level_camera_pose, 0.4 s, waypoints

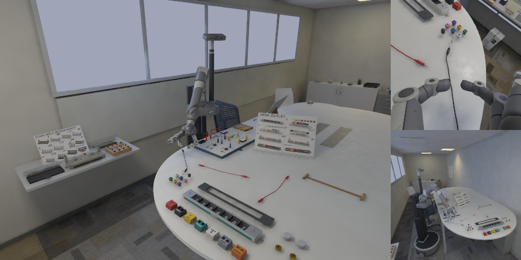R -86 693 1519, -20 73 -65, -98 -19 9, 20, tips 0 -23 158, 30 124 157, 0 20 161, -30 125 157. Base. Camera 798, -1 35 94, 100 2 0
R478673630480573435402481509020t500500500i500500500m500500500r500500500 B500500500

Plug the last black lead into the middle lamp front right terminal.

R483676608469566432405486529021i500499500 B500500501
